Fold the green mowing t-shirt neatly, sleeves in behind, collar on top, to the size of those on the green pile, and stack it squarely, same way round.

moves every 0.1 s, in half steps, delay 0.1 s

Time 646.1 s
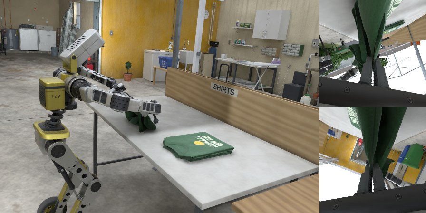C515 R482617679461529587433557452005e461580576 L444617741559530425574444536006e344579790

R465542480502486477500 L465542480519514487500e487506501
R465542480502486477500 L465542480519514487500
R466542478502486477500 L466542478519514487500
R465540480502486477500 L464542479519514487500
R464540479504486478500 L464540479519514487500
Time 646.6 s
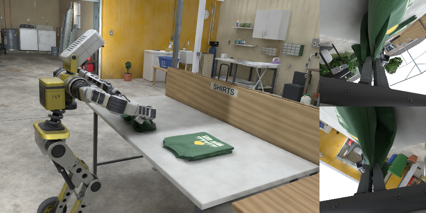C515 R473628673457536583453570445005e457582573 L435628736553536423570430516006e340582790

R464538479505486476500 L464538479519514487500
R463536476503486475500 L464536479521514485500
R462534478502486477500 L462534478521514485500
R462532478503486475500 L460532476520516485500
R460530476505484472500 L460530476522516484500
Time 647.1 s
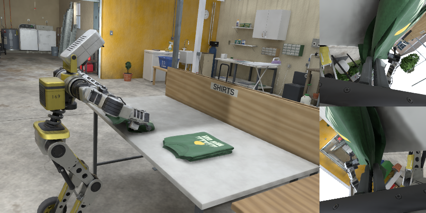C515 R463638667455543578477579443005e453584569 L425638730549543424560421493006e336584790

R461526475505482472500 L462526478521516481500
R462524478506482475500 L462524478520516482500
R465522480506484477500 L465522480518516486500
R470518481505486479500 L468518482515514486500
R474514484503490482500 L474514484514512488500
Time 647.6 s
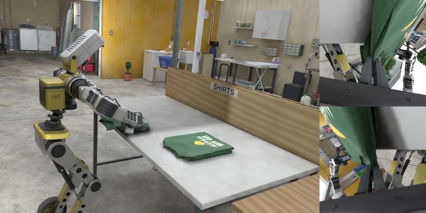C515 R453644661455549574505585447005e447585564 L416644724545550426545416471006e331585789

R479510488503492485500 L479512488511510491500
R487508491503494490500 L486508492507506493500
R492506494502496494500 L491504496504504495500
L495502496
R498500499
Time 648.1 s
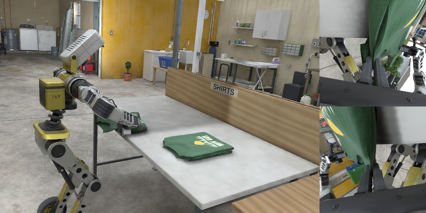C515 R449647659456552573517585450005e443585562 L411647721544552427537415462006e329585789

hold
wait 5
L500500500500500500524
L502502501
L502506501500500500540
L502508501
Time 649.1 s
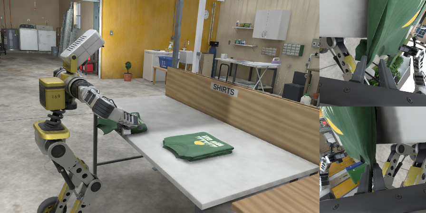C515 R449646659456552573516585449005e443585562 L411647721544552427537415462030e329586789

L503508500
L504506498
L504502495
L505500494
L507500490
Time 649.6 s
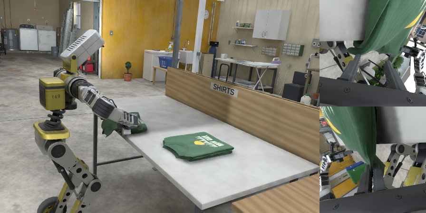C515 R449646659456552573516585449005e443585562 L412648721544552427537415462050e330587789

L508500489
L507500487
L504500491
L505500494
hold
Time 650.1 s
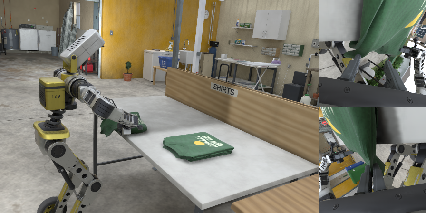C515 R449646659456552573516585449005e443585562 L414648718544552427537415462050e334587789

hold
hold
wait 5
R500500500500500500525
hold
hold
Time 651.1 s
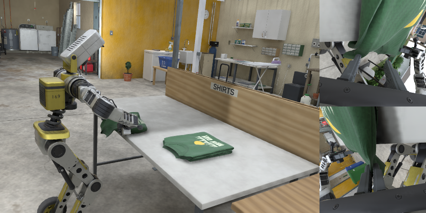C515 R449646659456552573516585449009e443585562 L414648718544552427537415462050e334587790

hold
hold
R502498497 L499498502
R507494490 L498496503
R511488481 L495494506
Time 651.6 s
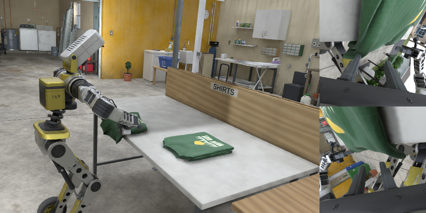C515 R449646659456552573516585449030e443585562 L414648718544552427537415462050e334586790

R515482476 L494494508e492486501
R518478471 L493492513e487486501
R517474473498498499503 L491490516e478492499
R510472483495498496500 L489486519
R506472495492498494500 L489486519
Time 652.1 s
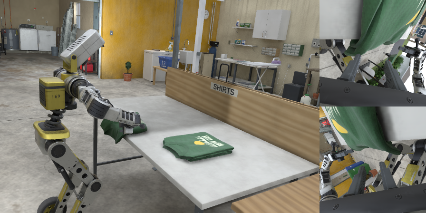C515 R453641652456553573517584449033e438584559 L412646721544552427537415462050e331584789

R505472504487498491500 L489486519
R506470509485498489500 L489486519
R508466513483498490500 L490486517502500501500
R512466518483498490503 L491488516504500501500
R515468523482498487500 L492490514506502502500
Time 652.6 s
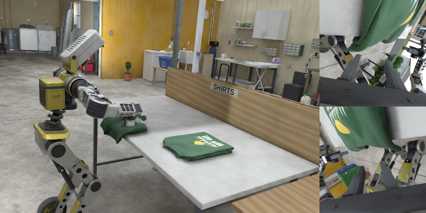C515 R455633653460564565524576440033e437584559 L409643726544552427537415462050e324583788

R516468526482498487500 L492492514508502503500
R516470529484498488500 L494492515509502504500
R518472530484498488500 L494490515509500504500
R518476533484498488500 L495490514509500504500
R517478534482496487500 L495490514509502504500
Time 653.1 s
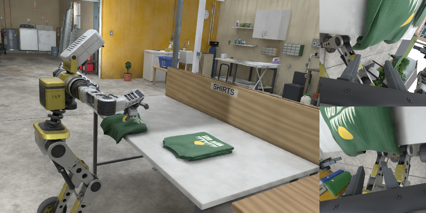C515 R459625660467578553533562429036e448582565 L407640730542559431539419455050e321580788

R518482533481496489500 L497492515509502504500
R518486533483498490503 L498492516509502504500
R515492533485498489500 L497490515508502503500
R514496535485498489500e539478548 L497490515508502503500
R513498537489498492500 L499492514509502504500
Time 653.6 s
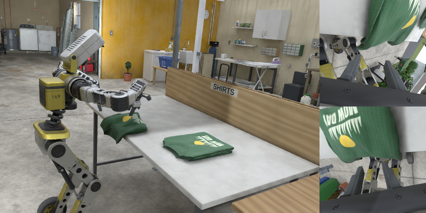C515 R464621669474588539541547422039e462579577 L406638734538566435541425448050e320577787

R513498537490500493500 L501492516509502504500
R511498540492500494500 L501492516509500504500
R511496543492500494500 L501492516508500503500
R509498546492498494500 L502492514508502503500
R508498547492498494503 L502492514509502504500
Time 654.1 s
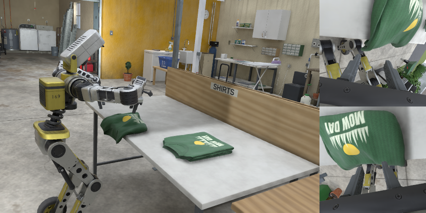C515 R467620679480593530544536418039e470574591 L406635738536572440543431442050e320575787

R509498549492498494500 L502492514509502504500
R508498550493500493500 L502494514509502504500
R506498553493500493500 L505494513509502504500
R506498556492498494500 L507494515509500504500
R508498557492498494500 L507494515508502503500
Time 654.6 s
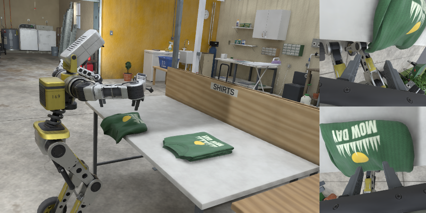C515 R469620693485596523547527416042e476571608 L407633742532578446544437436050e322572787

R507500559492500494503 L507494515508502503500
R506500561492500494500 L507494515509502504500
R504500562492498494500 L507496515509500504500
R505498565492498494500 L508496513509500504500
R504498567493500493500 L508496513509502504500
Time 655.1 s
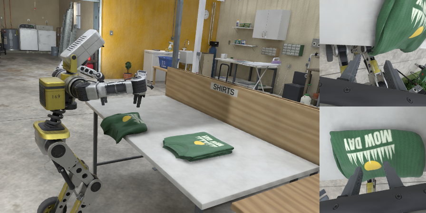C515 R471619709489598515549518415045e478567628 L409632746528583452546444431050e325570787

R503500568493500493500 L511496513508502503500
R503500568492500494500 L511498513508502503500
R503498568492498494500 L511498513508502503500
R504498567495498494503 L509498511508502503500
R502500563495500494500 L510498510508500503500
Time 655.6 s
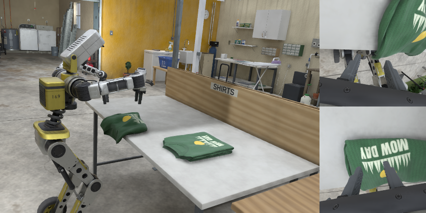C515 R471619727495600507551509414045e473566651 L411631749525587458546451426050e329567788

R502500558494500495500 L510500510508500503500
R501500553495498496500 L509500509506502502500
R502500546496498495500 L507500507506502502500
R500500537 L506500505
R501500530498500496500 L506500505503500502500
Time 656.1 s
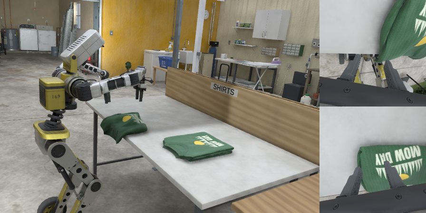C515 R472619741498600501552502415048e463567669 L414631751522590463546457422050e333565788

R500500520498500499503
R501500513
hold
hold
hold
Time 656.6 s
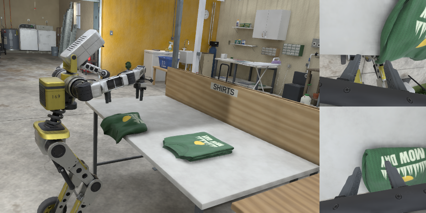C515 R472619746499600500552500415051e458568676 L415631752521591465547459422050e335564788

hold
R499500502500502497500
L502500501
R495502504502502497500
R493502503504504495500
R490504503503504492500
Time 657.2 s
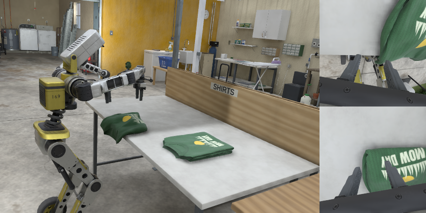C515 R471619747501600501551500414051e458567675 L415631752521591465547459422050e335564788

R491506506503506492500
R490510507504506491500
R490514507505506489500
R490518507505508489500
R491522509505510489500
